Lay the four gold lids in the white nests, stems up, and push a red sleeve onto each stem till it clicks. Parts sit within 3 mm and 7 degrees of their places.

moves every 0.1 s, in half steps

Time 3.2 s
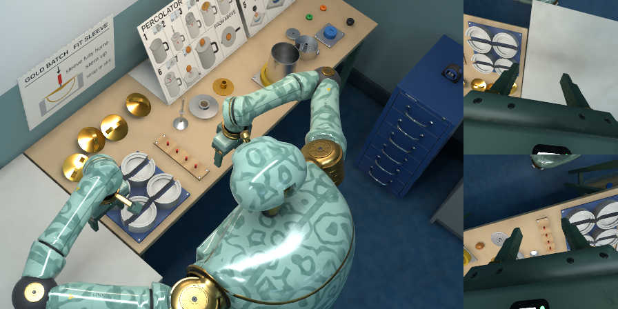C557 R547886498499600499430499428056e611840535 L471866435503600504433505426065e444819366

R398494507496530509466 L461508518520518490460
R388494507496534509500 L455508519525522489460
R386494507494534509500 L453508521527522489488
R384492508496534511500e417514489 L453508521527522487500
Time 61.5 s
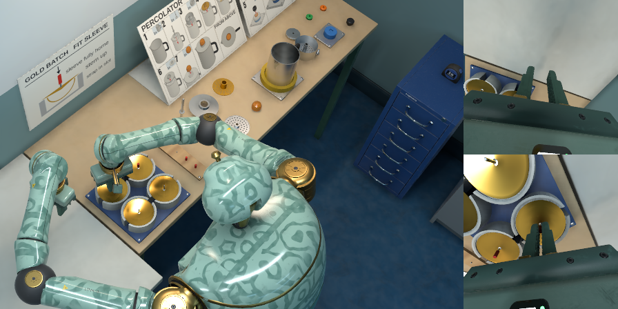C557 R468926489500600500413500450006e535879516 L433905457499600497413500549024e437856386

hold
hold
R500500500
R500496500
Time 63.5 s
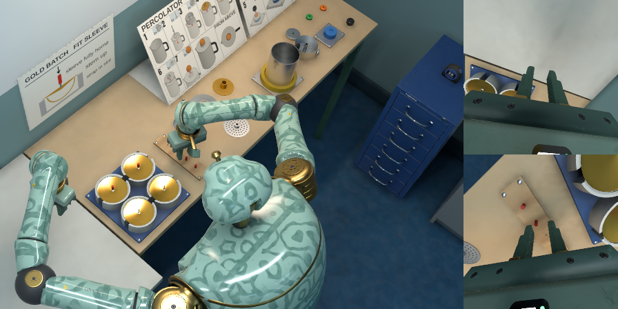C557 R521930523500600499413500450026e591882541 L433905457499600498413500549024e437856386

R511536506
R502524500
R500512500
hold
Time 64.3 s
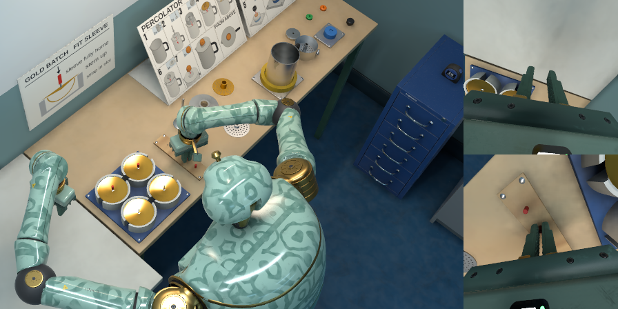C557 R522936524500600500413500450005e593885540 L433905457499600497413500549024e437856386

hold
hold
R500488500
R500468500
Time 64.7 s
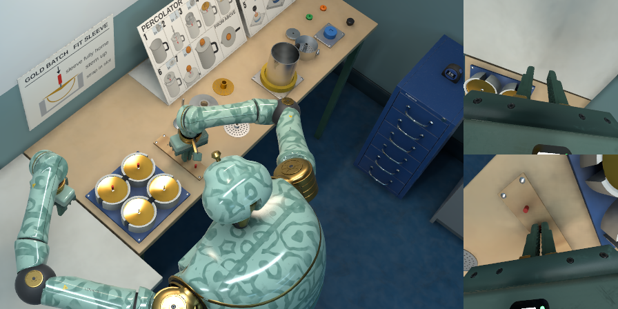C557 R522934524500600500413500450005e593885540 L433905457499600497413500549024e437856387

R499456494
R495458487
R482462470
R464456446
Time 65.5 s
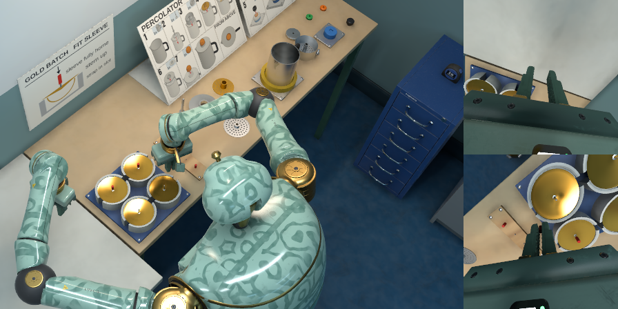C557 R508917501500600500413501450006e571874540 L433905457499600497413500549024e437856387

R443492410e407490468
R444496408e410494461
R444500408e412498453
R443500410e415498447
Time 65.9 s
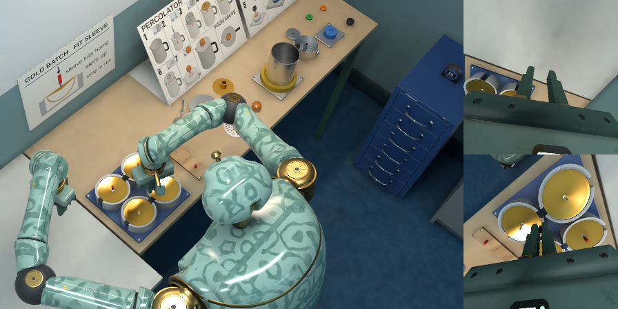C557 R496917482501600501413501450006e551872531 L433905457499600497413500549024e437856387

R451500420e429498448
R465500442e451500459
R479498465
R491500486
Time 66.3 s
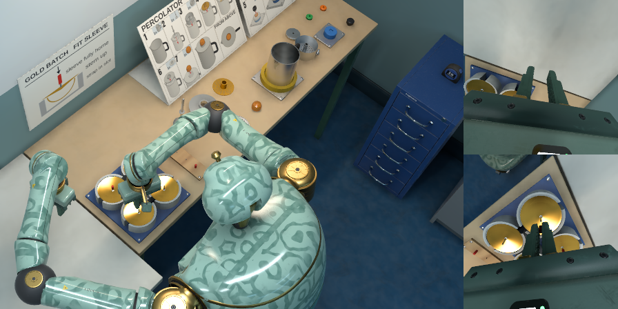C557 R489917471500600500413500450006e539872522 L433905457499600497413500549024e437856387

hold
hold
hold
R502514500
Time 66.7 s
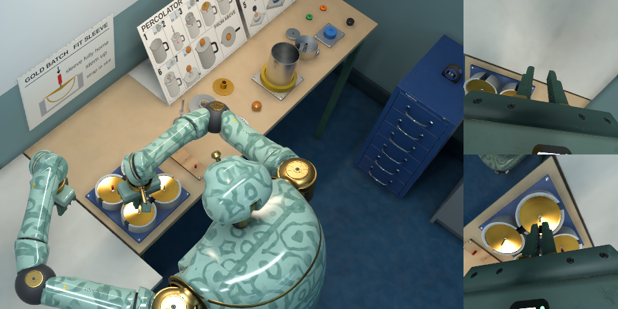C557 R489917471500600500413500450006e539872522 L433905457499600498413500549024e437856386

R504528501
R504526501
R502516500
R500512500
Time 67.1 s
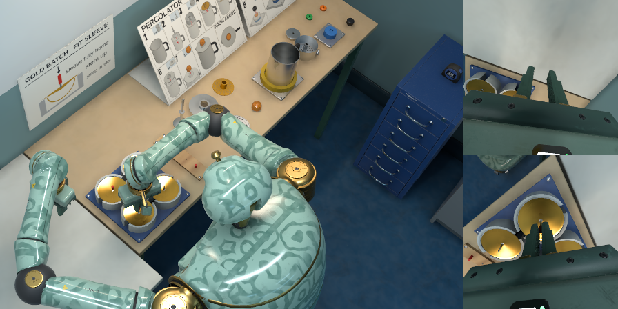C557 R489922471500600500413500450006e540876522 L433905457499600498413500549024e437856386

R500510500
R502506500
hold
hold
hold
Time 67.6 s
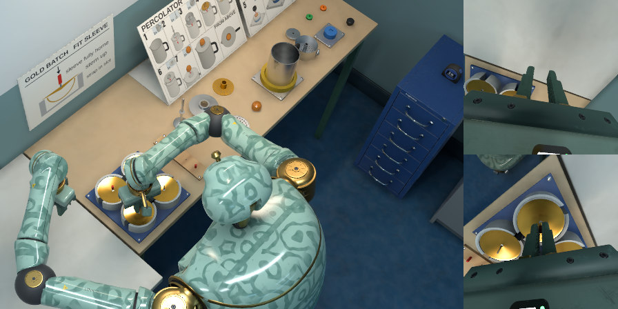C557 R489924471500600500413500450006e540877522 L433905457499600497413500549024e437856386

R500506498
R500512498
R500514500
R500514500e503518496
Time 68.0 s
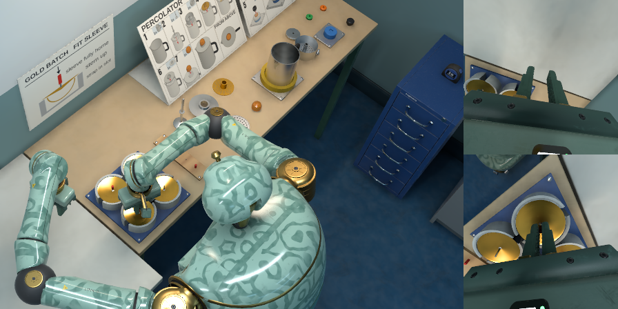C557 R489926471500600500413500450006e540878522 L433905457499600498413500549024e437856386

R502512500e503516496
R502516500e503516496
hold
hold
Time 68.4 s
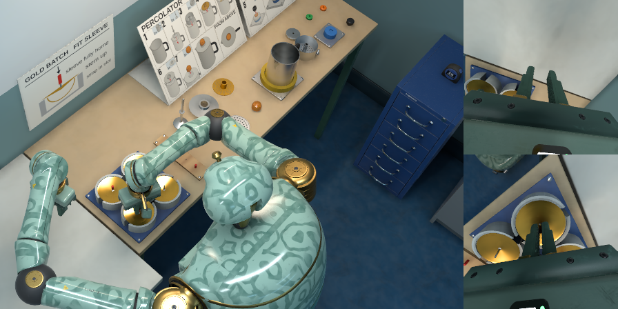C557 R489926471500600500413500450006e540880522 L434905457499600498413500549024e437856386

R502504500
R502494500
hold
R502494498
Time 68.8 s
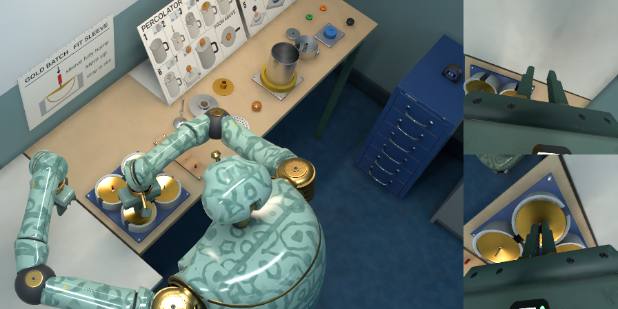C557 R489926471500600500413500450006e540879522 L433905457499600497413500549024e437856387

hold
hold
R498502500
R498504500
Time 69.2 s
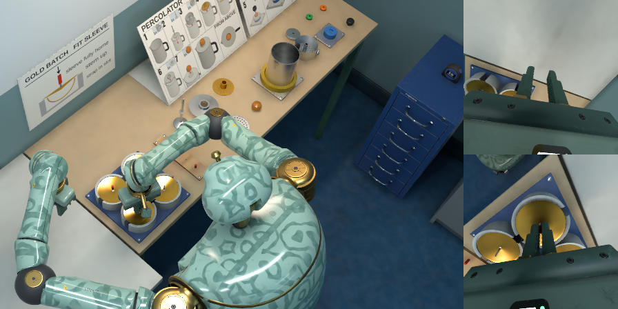C557 R489926471500600500413500450006e540879522 L433905457499600497413500549024e437856386

hold
hold
hold
R502500498500500500520
hold
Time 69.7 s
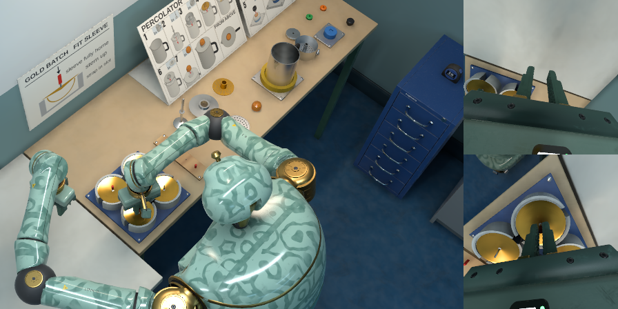C557 R489926471500600500413500450023e540879522 L433905457499600497413500549024e437856386

hold
R500498500
R500484500
R500462500
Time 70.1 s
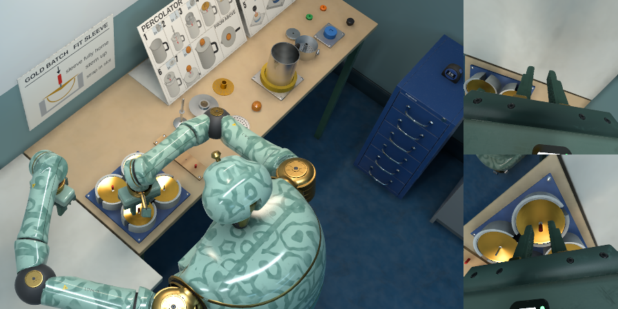C557 R489924471500600500413500450026e540878522 L433905457499600497413500549024e437856386

R509454506
R521466519
R538482541e540492535
R556490565e567502551
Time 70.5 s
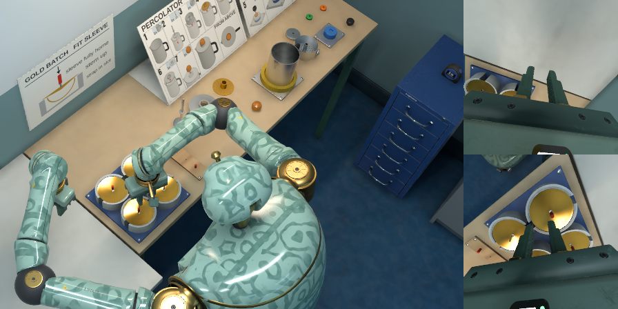C557 R495918478500600500413500450026e544873527 L433905457499600498413500549024e437856386

R569498578e586504557
R576502584e597504553
R576504584e605506545
R576504584e609506537
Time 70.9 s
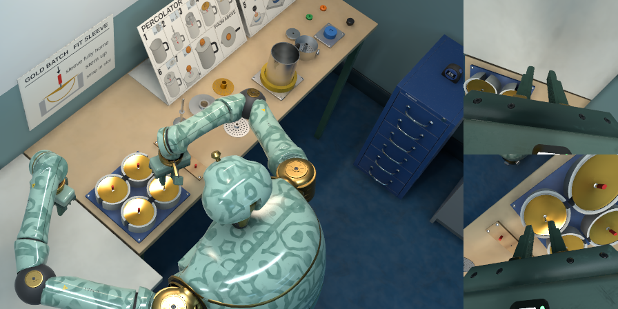C557 R510918496499600500413499450026e565874538 L433905457499600498413500549024e437856386

R574510583e611508527
R573520581e609514517
R566536573
R558554563
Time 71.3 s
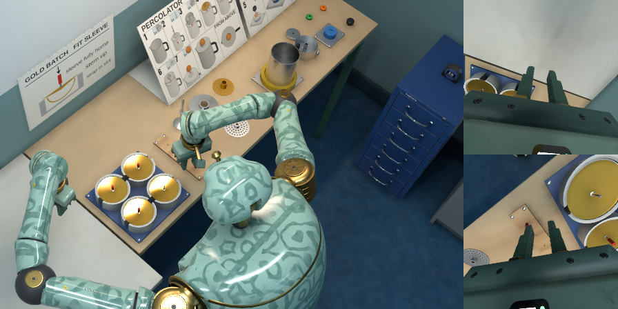C557 R525924512500600499413499450026e589877542 L433905457499600498413500549024e437856386

R543558548
R525552528
R510540512
R503528505502502500500
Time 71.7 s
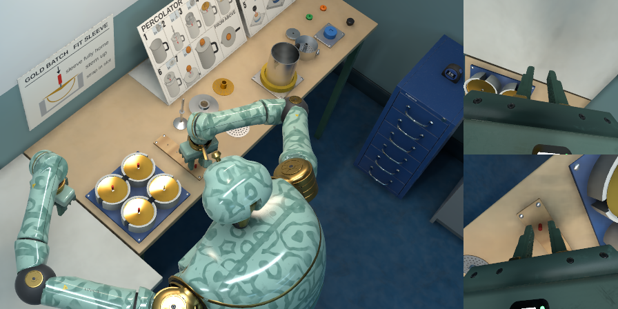C557 R530934518500600500413500450026e599882540 L433905457499600498413500549024e437856386

R502516500
hold
hold
hold
R500500498500500500474
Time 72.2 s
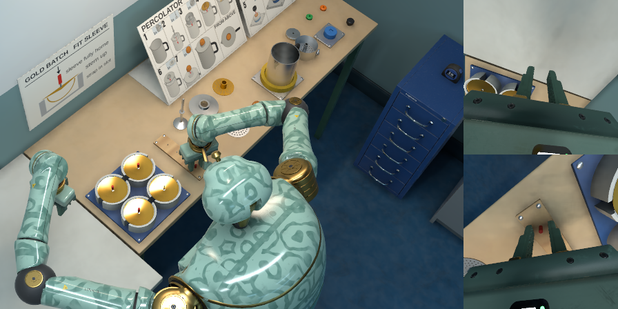C557 R530936517500600500413500451026e599883540 L433905457499600497413500549024e437856386

hold
hold
R500498500
R500488500
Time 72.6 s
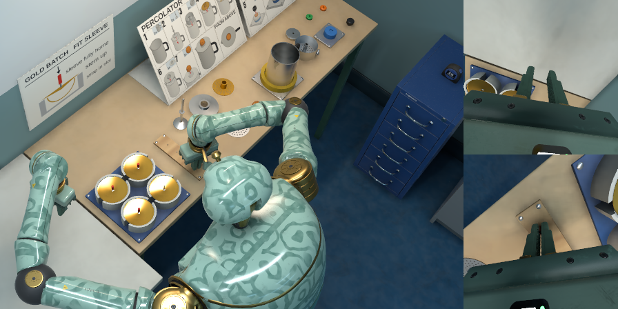C557 R530936517500600500413500451005e599883540 L433905457499600497413500549024e437856387

R500466500
R497456495
R494458491
R482456478
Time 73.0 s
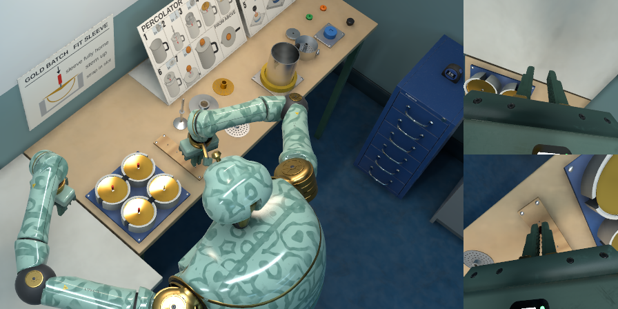C557 R529928517500600500413500451006e597879541 L433905457499600497413500549024e437856386

R467446462
R452446447
R444458437e409482497
R439476432e402492488
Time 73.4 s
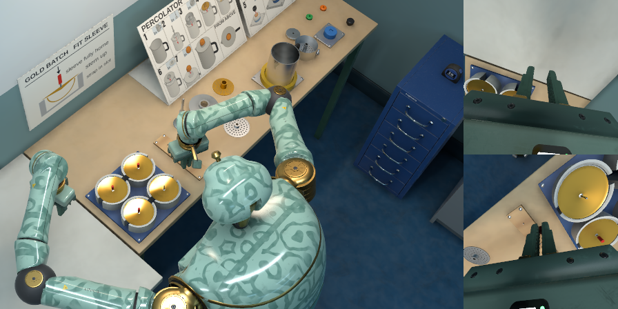C557 R520918506500600501413501451006e581874542 L433905457499600497413500549024e437856387

R435490429e402496479
R442498435e415498476
R457498450e439500479
R475498472
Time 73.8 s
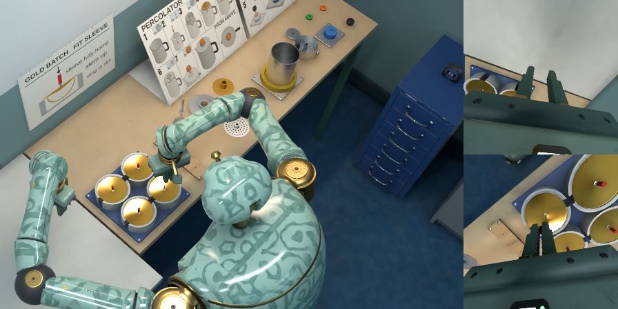C557 R507917493501600501413501451006e563873538 L433905457499600497413500549024e437856387

R490500490
hold
hold
hold
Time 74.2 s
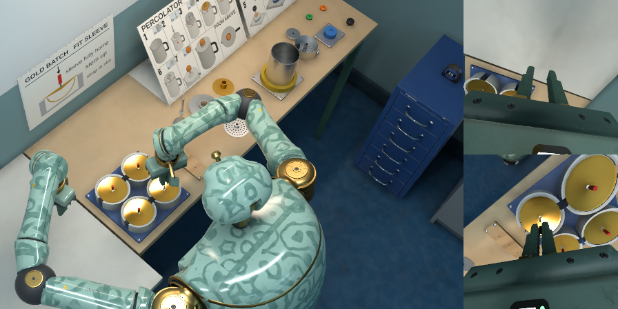C557 R506917492500600500413500451006e561873537 L433905457499600497413500549024e437856387

R502516500
R504530501
R502528500
R502518500
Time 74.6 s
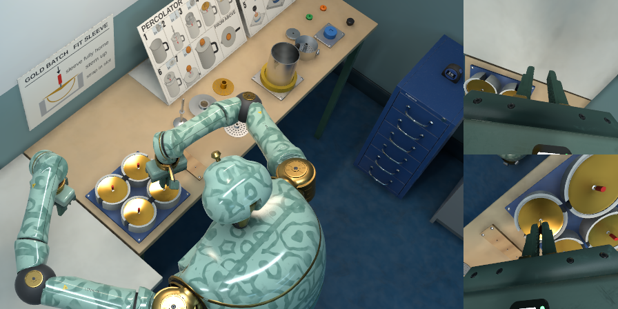C557 R506922492500600500413500451006e562877537 L433905457499600497413500549024e437856386

R502512498
R502510498
R500506500
hold
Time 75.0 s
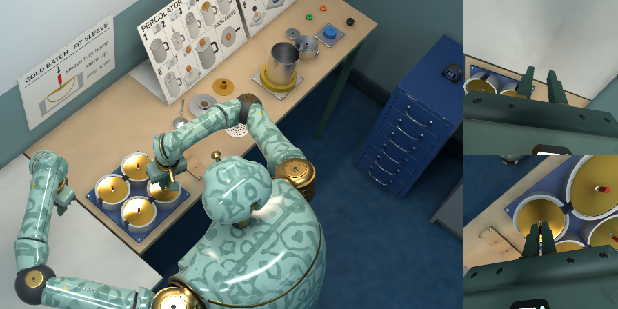C557 R506924492500600500413500451006e563878536 L433905457499600498413500549024e437856386

hold
hold
R500506498
R500514498
R502516500
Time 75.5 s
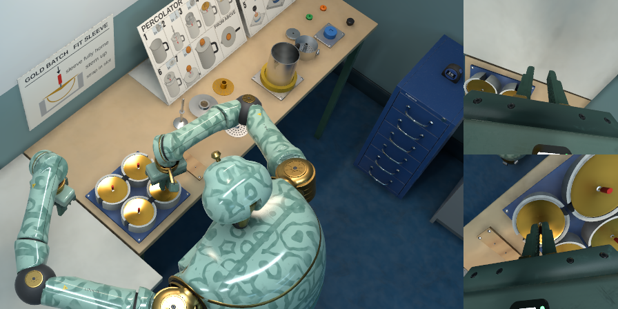C557 R506925492500600500413500451006e563879536 L433905457499600497413500549024e437856386

R502512500
R500512500
R500516500
hold
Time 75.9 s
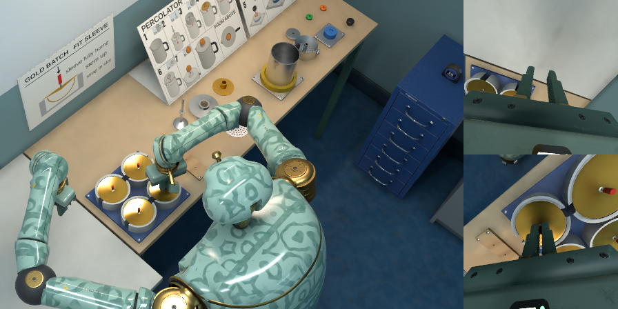C557 R506926492500600500413500451006e563880536 L434905457499600498413500549024e437856387

R502512500
R502502500
R502494500e500502500
hold
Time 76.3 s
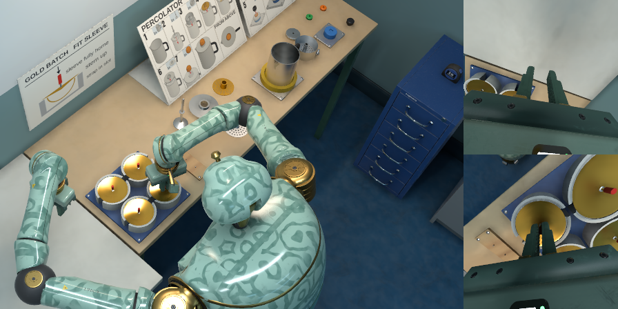C557 R506926492500600500413500451006e563881536 L433905457499600497413500549024e437856387

R500494498
hold
hold
R500502500
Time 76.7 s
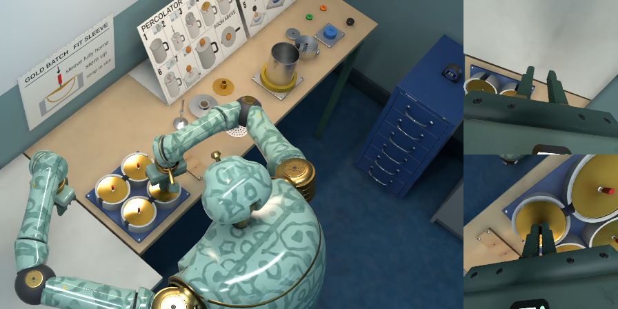C557 R506926492500600500413500451006e563880536 L433905457499600498413500549024e437856386

R500504500
hold
hold
R502500498
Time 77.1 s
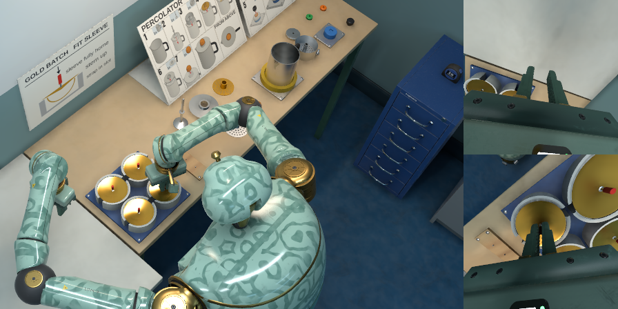C557 R506926492500600500413500451006e563881536 L433905457499600497413500549024e437856386

hold
hold
hold
R500500500500500500540
R500500500500500500540
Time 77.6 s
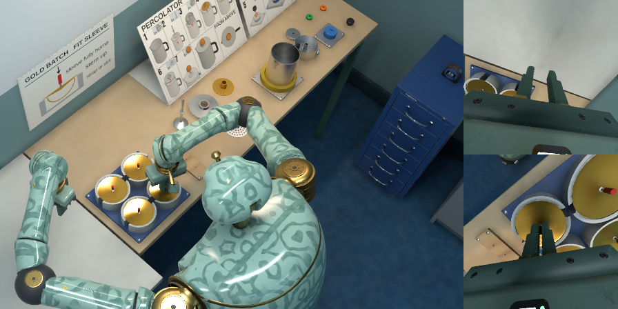C557 R506927492500600500413500451021e563881536 L433905457499600497413500549024e437856386

R500500500500500500540
R500498498500500500524
hold
hold
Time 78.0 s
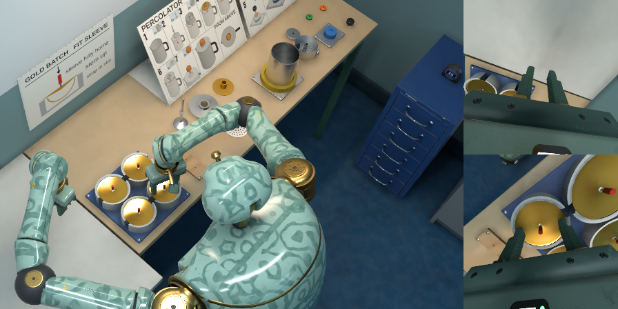C557 R506926492500600500413500451060e563881536 L433905457499600497413500549024e437856387

R502486500
R502462500
R504444499
R511440498
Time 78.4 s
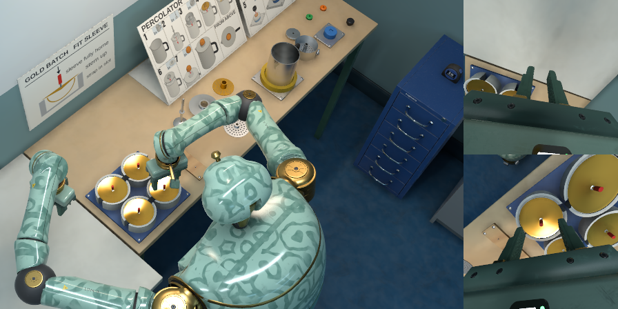C557 R507918492500600500413500451060e562875537 L433905457499600497413500549024e437856387

R520426500e506444511
R528402502e514426513
R528398502e518410512
R523418499e515414505
